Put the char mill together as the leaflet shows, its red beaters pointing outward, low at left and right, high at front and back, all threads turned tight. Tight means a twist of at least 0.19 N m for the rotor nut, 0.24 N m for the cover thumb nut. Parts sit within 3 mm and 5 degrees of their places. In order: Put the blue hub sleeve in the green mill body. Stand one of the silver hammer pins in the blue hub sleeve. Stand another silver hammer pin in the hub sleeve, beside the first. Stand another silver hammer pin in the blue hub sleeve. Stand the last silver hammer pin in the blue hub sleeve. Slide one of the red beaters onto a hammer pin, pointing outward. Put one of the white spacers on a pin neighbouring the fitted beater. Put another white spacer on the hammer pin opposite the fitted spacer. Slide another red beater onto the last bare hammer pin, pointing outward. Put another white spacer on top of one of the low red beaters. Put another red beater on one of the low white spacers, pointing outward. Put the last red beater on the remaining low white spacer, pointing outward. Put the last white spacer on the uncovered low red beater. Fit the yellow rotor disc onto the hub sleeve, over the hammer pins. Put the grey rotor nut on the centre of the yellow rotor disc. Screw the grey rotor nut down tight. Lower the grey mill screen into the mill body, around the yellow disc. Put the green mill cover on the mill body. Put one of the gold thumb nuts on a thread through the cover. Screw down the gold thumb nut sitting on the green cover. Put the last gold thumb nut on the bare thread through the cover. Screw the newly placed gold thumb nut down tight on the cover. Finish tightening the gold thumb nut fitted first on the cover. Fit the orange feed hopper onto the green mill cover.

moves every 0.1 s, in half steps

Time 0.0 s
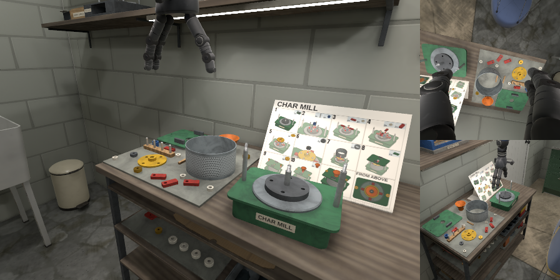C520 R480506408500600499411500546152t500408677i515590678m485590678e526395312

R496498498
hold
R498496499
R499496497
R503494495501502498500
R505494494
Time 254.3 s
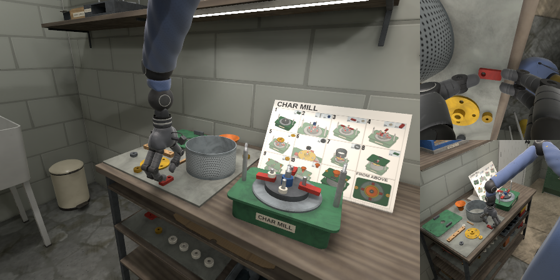C520 R463597427500600500447500415037t500470659i515529660m485529660e494451342

R496494498500524500500t500501500i500497500m500497500e501504498
R496494498500532500500t500502500i500498500
R497492501500540500500t500493505i500499500
R497492501500546500500t500498501i500497499m500497499
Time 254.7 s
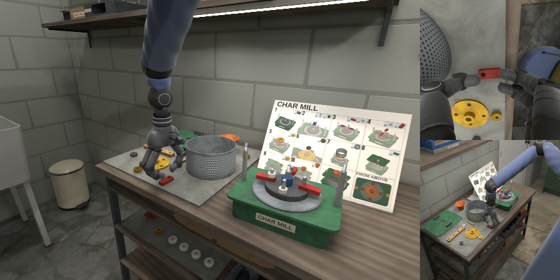C520 R463597427500600500428500430035t500469659i515526660m485526660e495452341

R497494501500552500500t500503499i500499500m500499500
R497498501500556500500e504520497
R497498501500558500500i500501500m500501500
R497496501500560500500
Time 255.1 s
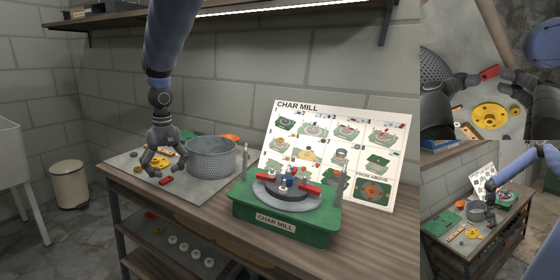C520 R463596427500600500406500465031t500472659i515525660m485525660e496455339

R496498500500560500500e504516491
R496498500500560500500
R496498500500558500500
R497500501499556502500
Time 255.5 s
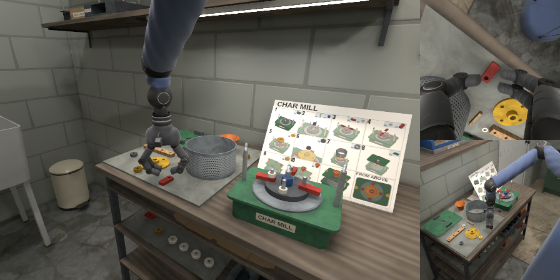C520 R463596427500600500401500510031t500472658i515526660m485526660e497459338

R497504501499552502500e504520497
R497506501500546500500
R496506500500538500500
R496506500500532500500
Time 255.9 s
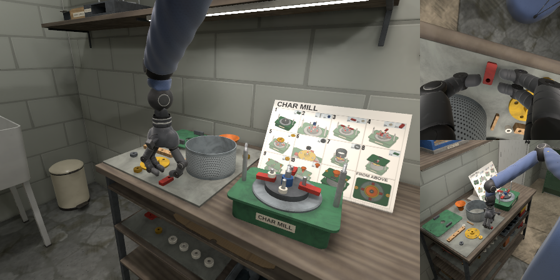C520 R462598427500600500410500544031t500472658i515526660m485526660e497463337

R497504501501524498500
R497506501501516498500
R497506501500510500500
R498504499
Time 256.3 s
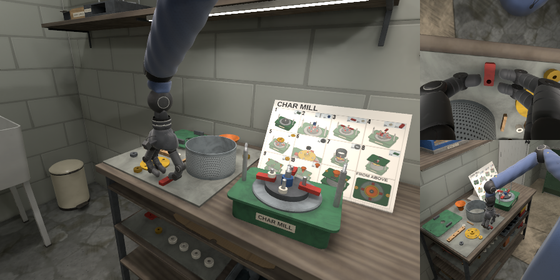C520 R462599427500600500418500557031t500472658i515526660m485526660e497465337

R498502499
hold
hold
hold
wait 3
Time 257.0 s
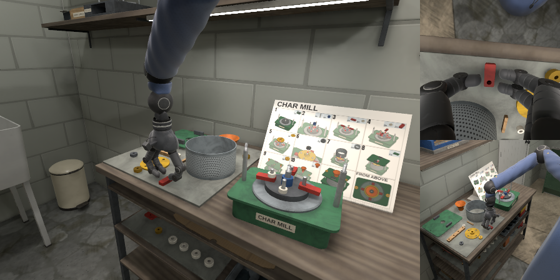C520 R463600427500600500418500557031t500472658i515526660m485526660e498466337

R496508500
R496516500
R497512501
hold
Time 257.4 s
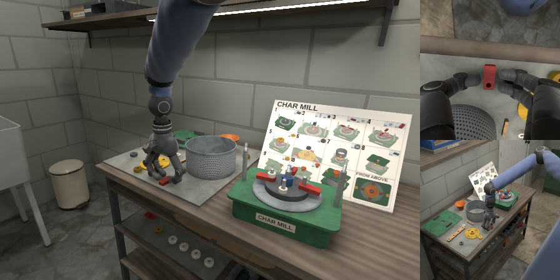C520 R462603427500600500418500557031t500472658i515526660m485526660e498467338

hold
hold
Rt500505500i500495500m500495500
hold
Ri500495500m500495500
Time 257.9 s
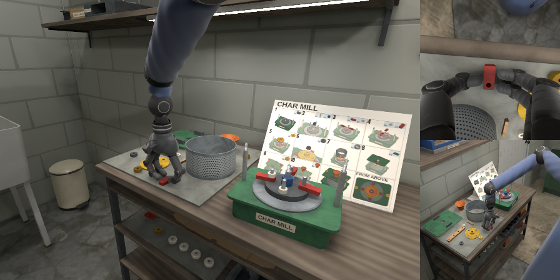C520 R462603427500600500418500557023t500476659i515522660m485522660e498467338

Rt500503500i500495500m500495500
Ri500495500m500495500
Rt500503500i500495500m500495500
Rt500504500i500495500m500495500
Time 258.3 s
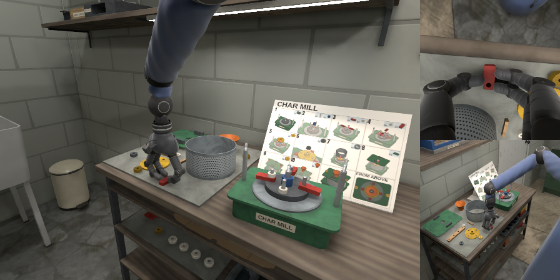C520 R462603427500600500418500557016t500478659i515517660m485517660e498467338

Rt500499500i500499500m500499500
Rt500502498i500498499m500499499
Ri500498498m500498498
R499498497t500504498i500497499m500497499
R502494496e501494494
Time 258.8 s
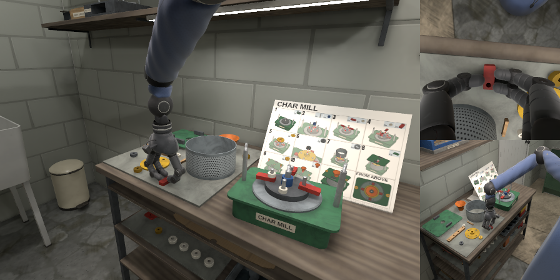C520 R462603427500600500418500557016t500478658i515517660m485517660e498467337

R511488492e502490487
R520482487t500505498i500496499e505490476
R530476479t500506498i500495498m500495498e506488470
R543472472e507488459
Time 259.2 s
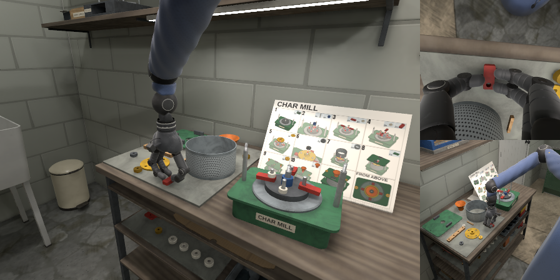C520 R467600424500600500418500557015t500479659i515517661m485517661e498464333

R558468464500498500500t500507497i500494497m500494497e508482444
R569464456e507478436
R580458451500498500500e506476429
R588456444498498499500e504478428
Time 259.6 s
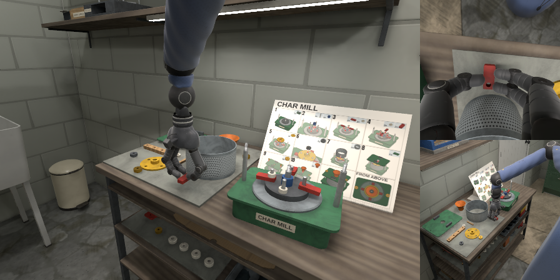C520 R483593415500600501417499556015t500479659i515516661m485516660e500459319

R595456440498498499500e503478423
R597454439499496497500e500480428
R597454439e497480434
R597456439498498499500e495478442
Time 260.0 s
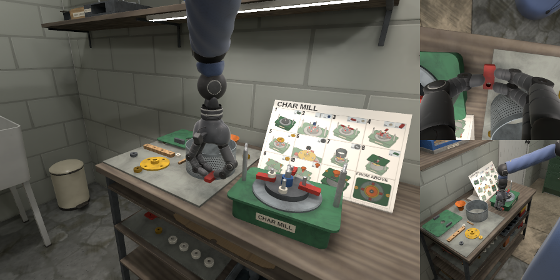C520 R504583402500600500416500554015t500479660i515516661m485516660e500454302

R596456438498498499500
R597456441
R593460444498498499500
R587464447498496499500e495488470
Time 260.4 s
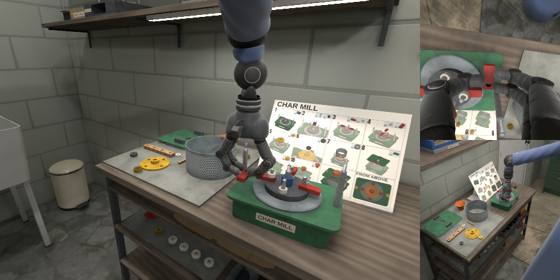C520 R526575389499600500415499552015t500479660i515516661m485516660e499450291

R576470451e495488478
R563476460e496492485
R551480470499500497500
R539486475
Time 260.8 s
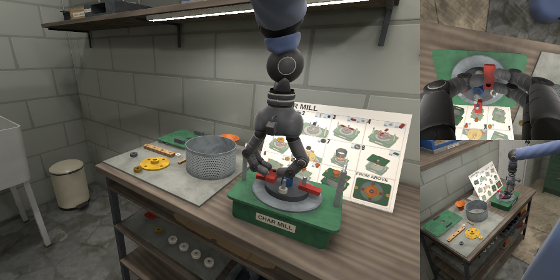C520 R541570380499600500414499551015t500479660i515516661m485516660e498448286

R527490482
R514494489
R504496496
R501496498
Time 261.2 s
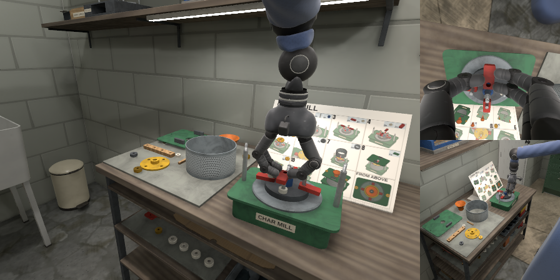C520 R545570377500600500414500551015t500479660i515516661m485516660e498448285

R498496499500498500500
hold
hold
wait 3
R496500503
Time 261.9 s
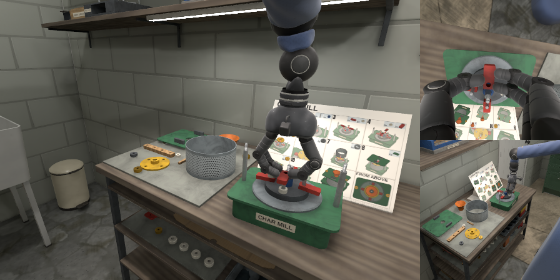C520 R546570377500600500414500550015t500479660i515516661m485516660e498448285

R496506503
R496510503
R497512501
R497514501
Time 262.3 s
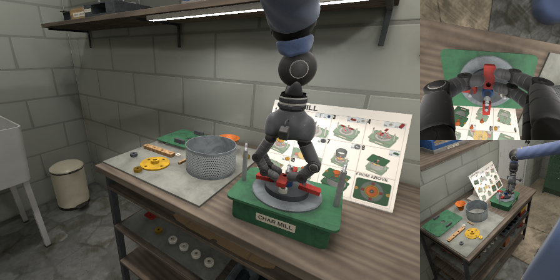C520 R546573377500600500414500550015t500479660i515516661m485516660e498450286

R496514500
R496516500
R496516498501502498500
R496512498
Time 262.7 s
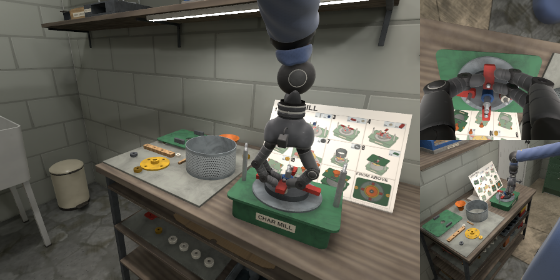C520 R546577377500600500414500551015t500479660i515516661m485516660e499452286

R497506501
R497500501
hold
Rt500508495
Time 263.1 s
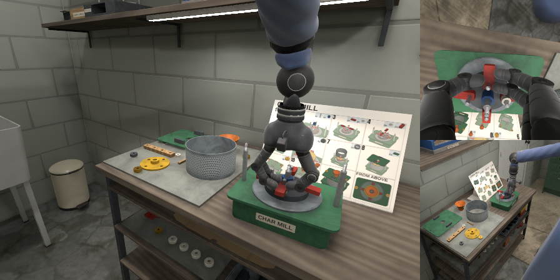C520 R545578377500600500414500551015t500479659i515516660m485516660e499453286

hold
Rt500506497i500496498m500496498
Rt500502499i500498499m500498499
Rt500499500i500501500m500501500
Rt500497500i500502500m500502500
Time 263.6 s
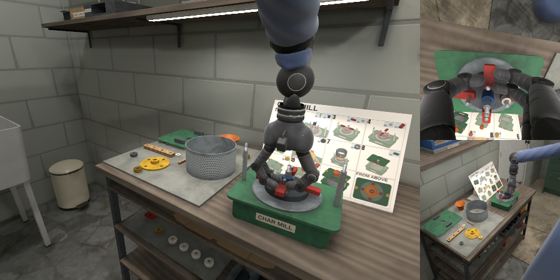C520 R545578377500600500414500551016t500478659i515517661m485517660e499453286

Rt500496500i500504500m500504500
Rt500495500i500505500m500505500
Ri500507500m500507500
Ri500505500m500505500
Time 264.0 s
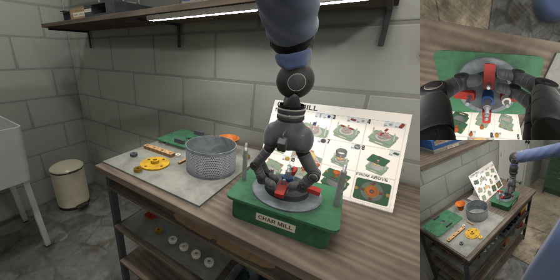C520 R545578377500600500414500551027t500473659i515523661m485523660e499453286

Rt500500499
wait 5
R497496501
R497492501
R495488502
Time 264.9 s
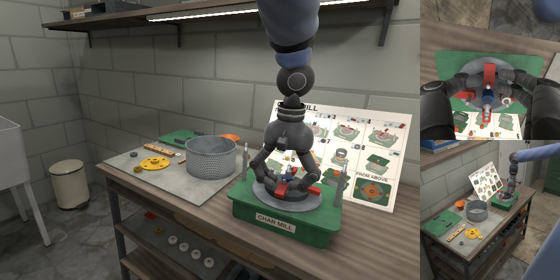C520 R546578377500600500414500551029t500473658i515525661m485525660e499452286

R492478507500502500500e500492509
R487468513500506500500e500488513
R481456520500508500500e499484515
R476448526500510500500
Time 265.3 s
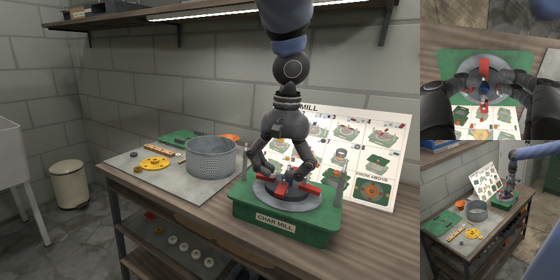C520 R543570381500600500416500555029t500473658i515525661m485525660e498449287

R469442536500514500500
R463442544499518502500
R456444556499524502500
R449450566500528500500e500482549
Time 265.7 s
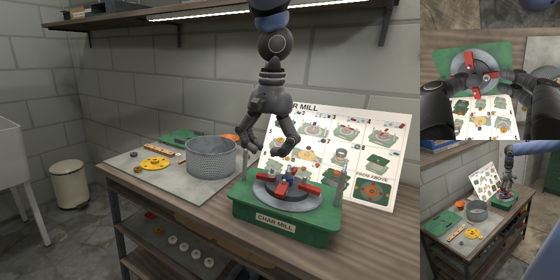C520 R535559391500600500426500567029t500473658i515525661m485525660e498444291

R441464573500530500500e501486556
R436476580499532502500e498480566
R433492585499534502500e496478576
R431502589500536500500e497492577
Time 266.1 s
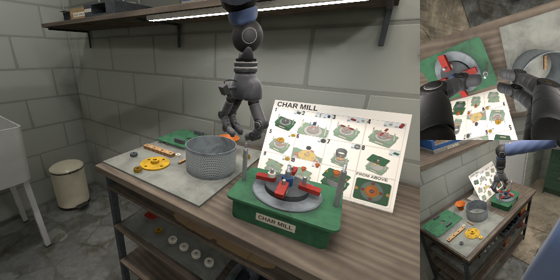C520 R521555409500600500445501584029t500474658i515525661m485525660e497439305

R428514591502538501500e501514579
R425520592502540501500e500524580
R424522594502540501500e497528586
R423522596502540501500e495530591
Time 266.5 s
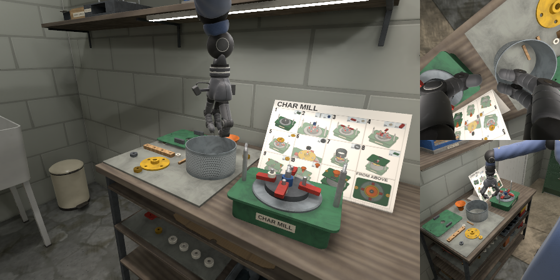C520 R505560429500600500473500596029t500474658i515525661m485525660e496442323

R423522596502540501500e491528589
R423524596502540501500e480508598
R426524595502540501500e475506599
R428524591503538499500e476522593
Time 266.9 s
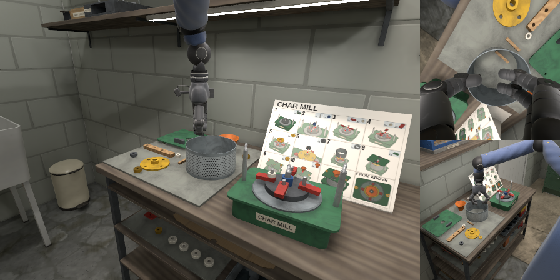C520 R489566450500600499504501600029t500474658i515525661m485525660e492444345

R431532584503534499500
R438540576502532501500
R445552571502530501500
R447560565501528498500e476556575
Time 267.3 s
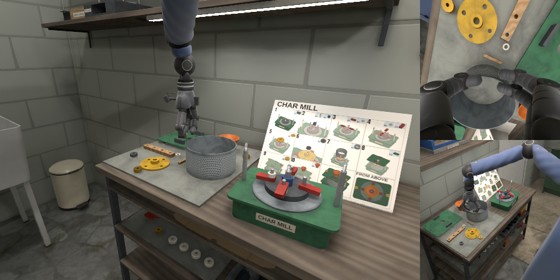C520 R477577467500600499527501596029t500474658i515525661m485525660e487453363

R454564557501524498500e476554566
R460564549503520499500e480558553
R469566536502516501500e485558539
R475560528503512499500e486552533
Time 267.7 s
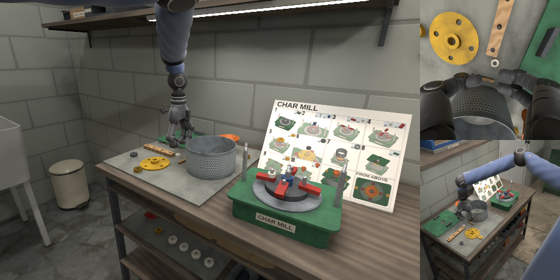C520 R469591476500600499541501591029t500474658i515525661m485525660e482464375

R481550520503508499500e488542525
R485538517501506498500
R489524513501504498500
R492514507
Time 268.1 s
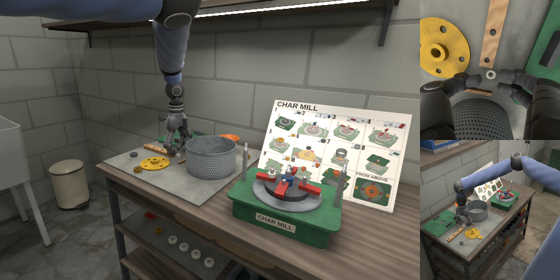C520 R467599480500600500545500589029t500474658i515525661m485525660e479471380

hold
hold
hold
hold
R497498501500502500500
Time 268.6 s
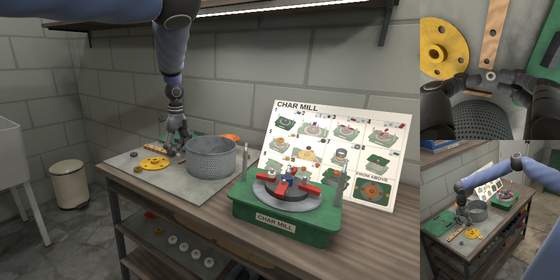C520 R466600480500600500545500589029t500474658i515525661m485525660e479472380

hold
R496498498500500500500
hold
hold
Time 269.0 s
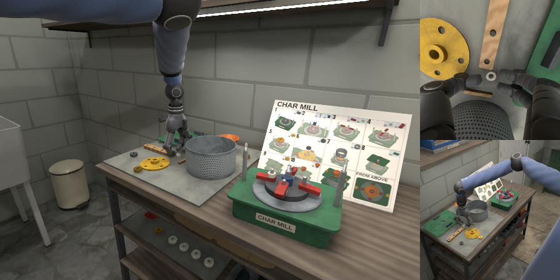C520 R466600480500600500545500589029t500474658i515525661m485525660e479472380

hold
R497512501
R497524501
R497518501
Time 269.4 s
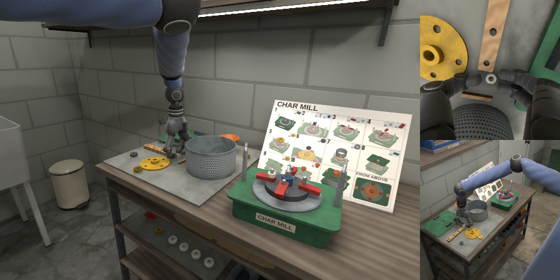C520 R466604480500600500545500589029t500474658i515525661m485525660e479474381

R497504501
hold
hold
Rt500505500i500495499m500495499
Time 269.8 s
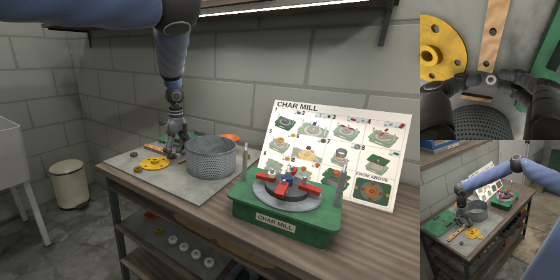C520 R466604480500600500545500589029t500474658i515525661m485525660e479475381

Rt500506500i500494499
Rm500495500
Rt500503500i500495500m500495500
Rt500502500i500495500m500495500
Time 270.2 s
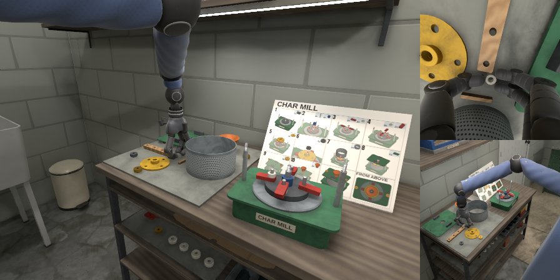C520 R466604480500600500545500589016t500480659i515518660m485518660e479475381

Rt500503500i500495500m500495500
Rt500503500i500495500m500495500
Rt500501500i500495500m500495500
Rt500500499i500500499m500499499
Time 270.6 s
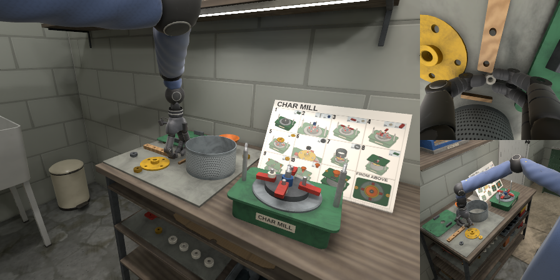C520 R466604480500600500545500589011t500481659i515513660m485514661e479474381

Rt500502498i500499499m500499499
Rt500505497i500498498m500498498
hold
Rt500505498i500496498m500496498
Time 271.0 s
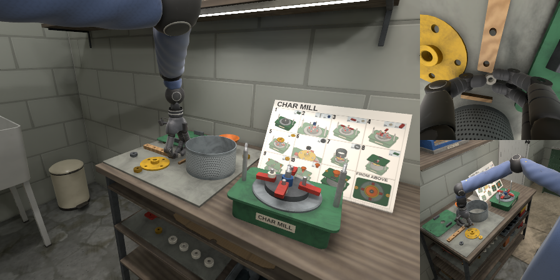C520 R466604480500600500545500589010t500482658i515514660m485515660e479475381

R498492499
R499486497t500504499
R504472493m500495498
R507460490
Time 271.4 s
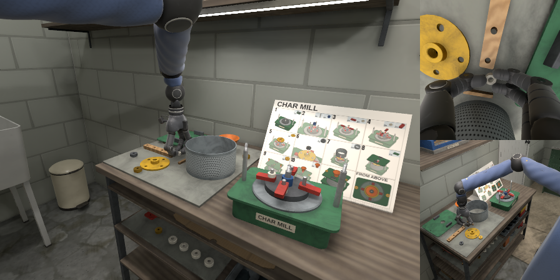C520 R467600479500600500545500589009t500482658i515514660m485515660e480473379

R512444486e507466486
R515432483e511460479
R521420477e512452472
R528416471
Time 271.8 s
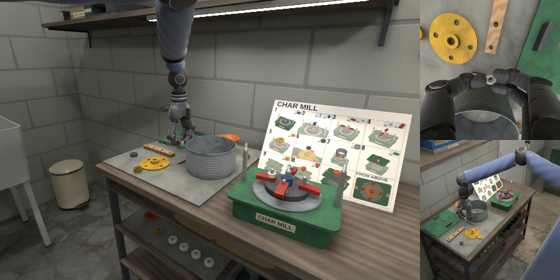C520 R472585474501600501545499589009t500482658i515514660m485514660e483463374

R537414462
R543416454e514436453
R553428444497502501500e511428452
R560436438e513440442
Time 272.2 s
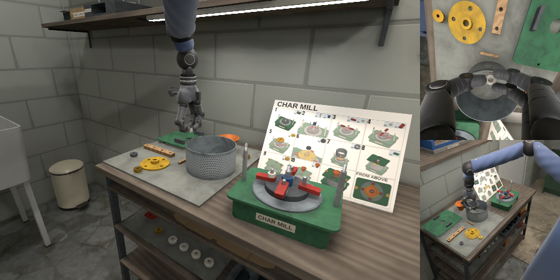C520 R482569464500600500546500589009t500482658i515514660m485514660e486449362

R565452432e520468434
R573462425500502500500e523480427
R579474418e524490425
R580478415e521494426
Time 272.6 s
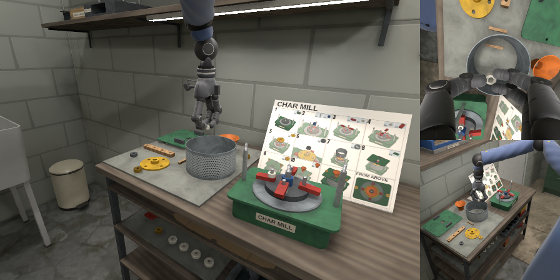C520 R499562447500600501547499588009t500482658i515514660m485514660e492442345

R583480414498502499500e518494428
R584480412e515496429
R581484413e513498433
R583488414498502499500e511500438
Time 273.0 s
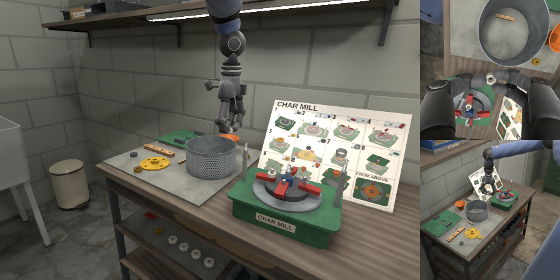C520 R518558428500600500548500588009t500482658i515514660m485514660e495440327

R583490414e509502442
R583494414500502500500e509508442
R583498414e507510445
R580502415e506512452
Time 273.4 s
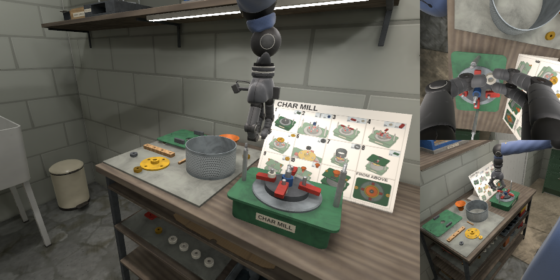C520 R537558409499600501549499587009t500482658i515514660m485514660e497440313

R577508418499502497500e506516456
R572516422502502496500e509530455
R563524431502502496500e509538460
R555528438e506534470
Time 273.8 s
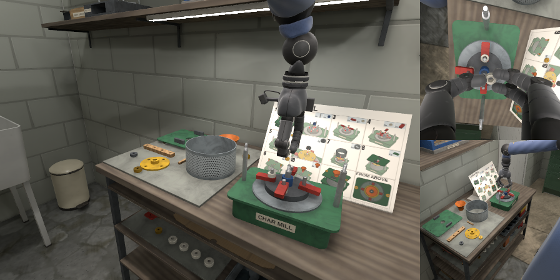C520 R553563393500600502550498587009t500482658i515514660m485514660e498445302

R546526452e504526482
R538524461502502496500e504524487
R525522472
R515520479
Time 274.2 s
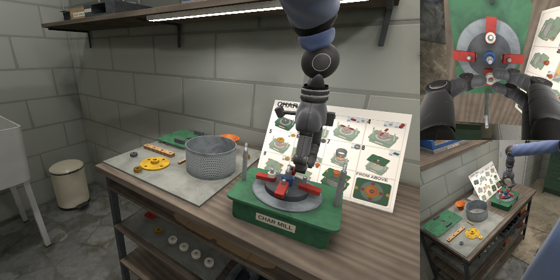C520 R561569385501600503551497586009t500482658i515514660m485514660e499449297

R508514488t500503499m500495496
R503510495
R498504499
R497498501
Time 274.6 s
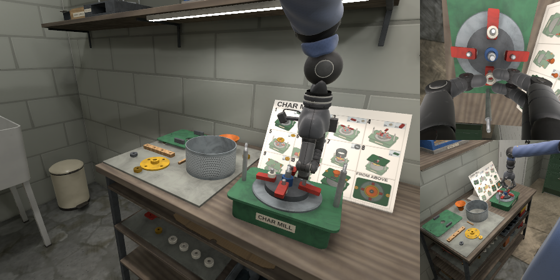C520 R562572384502600503551497586009t500482658i515514660m485514660e499451297

hold
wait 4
R496500498
R496504498
R496508500
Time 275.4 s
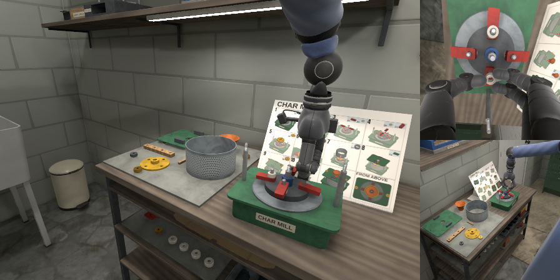C520 R563572384502600503551497586009t500482658i515514660m485514660e500451297

R497512501
R497516501
R496518498
R496518498
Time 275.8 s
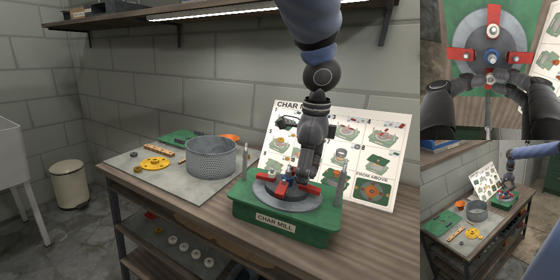C520 R562576384502600503551497586009t500482658i515514660m485514660e500454297

R498516499
R497512501
R496506500
hold
